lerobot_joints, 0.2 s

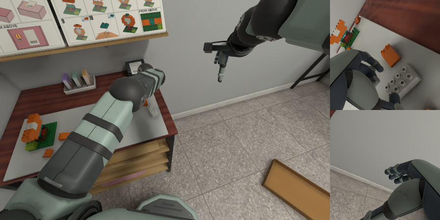R joints 154 14 41 96 47 -22 -11, 550 -117 1104, 0 0 -100, 100 0 0, 81, tips 13 -10 103, 18 89 104, 3 90 105, -11 90 102. L joints 104 -16 -5 48 59 -64 68, 580 252 853, -1 -1 -100, 30 -95 0, 28, tips 13 -11 91, 13 -67 92, 5 -36 62, -8 -34 55. Torso joints 673. Base. Camera 129 10 1398, 60 8 -79, 14 -99 0
{"right_j1.pos": 153.7, "right_j2.pos": 14.1, "right_j3.pos": 41.5, "right_j4.pos": 95.9, "right_j5.pos": 46.5, "right_j6.pos": -21.8, "right_j7.pos": -10.9, "right_grip.pos": 100, "right_thumb_x.pos": 12.5, "right_thumb_y.pos": -10.3, "right_thumb_z.pos": 103.3, "right_index_x.pos": 17.8, "right_index_y.pos": 89.0, "right_index_z.pos": 104.3, "right_middle_x.pos": 3.3, "right_middle_y.pos": 89.6, "right_middle_z.pos": 105.3, "right_ring_x.pos": -10.6, "right_ring_y.pos": 89.9, "right_ring_z.pos": 102.2, "left_j1.pos": 103.6, "left_j2.pos": -15.6, "left_j3.pos": -4.9, "left_j4.pos": 47.8, "left_j5.pos": 59.4, "left_j6.pos": -63.5, "left_j7.pos": 67.5, "left_grip.pos": 35, "left_thumb_x.pos": 13.2, "left_thumb_y.pos": -11.0, "left_thumb_z.pos": 90.6, "left_index_x.pos": 12.9, "left_index_y.pos": -67.5, "left_index_z.pos": 91.7, "left_middle_x.pos": 5.3, "left_middle_y.pos": -36.4, "left_middle_z.pos": 62.1, "left_ring_x.pos": -8.4, "left_ring_y.pos": -33.9, "left_ring_z.pos": 55.2, "t1.pos": 672.8, "forward.pos": 0.0, "left.pos": 0.0, "turn_left.pos": 0.0}

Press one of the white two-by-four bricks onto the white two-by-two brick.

{"right_j1.pos": 153.7, "right_j2.pos": 14.1, "right_j3.pos": 41.5, "right_j4.pos": 95.9, "right_j5.pos": 46.5, "right_j6.pos": -21.8, "right_j7.pos": -11.0, "right_grip.pos": 100, "right_thumb_x.pos": 12.5, "right_thumb_y.pos": -10.3, "right_thumb_z.pos": 103.3, "right_index_x.pos": 17.8, "right_index_y.pos": 89.0, "right_index_z.pos": 104.3, "right_middle_x.pos": 3.3, "right_middle_y.pos": 89.6, "right_middle_z.pos": 105.3, "right_ring_x.pos": -10.6, "right_ring_y.pos": 89.9, "right_ring_z.pos": 102.2, "left_j1.pos": 103.7, "left_j2.pos": -15.5, "left_j3.pos": -4.8, "left_j4.pos": 47.9, "left_j5.pos": 59.4, "left_j6.pos": -63.4, "left_j7.pos": 67.5, "left_grip.pos": 35, "left_thumb_x.pos": 13.3, "left_thumb_y.pos": -11.0, "left_thumb_z.pos": 90.6, "left_index_x.pos": 12.7, "left_index_y.pos": -67.6, "left_index_z.pos": 91.8, "left_middle_x.pos": 5.4, "left_middle_y.pos": -36.4, "left_middle_z.pos": 62.2, "left_ring_x.pos": -8.4, "left_ring_y.pos": -33.6, "left_ring_z.pos": 54.8, "t1.pos": 672.8, "forward.pos": 0.0, "left.pos": 0.0, "turn_left.pos": 0.0}
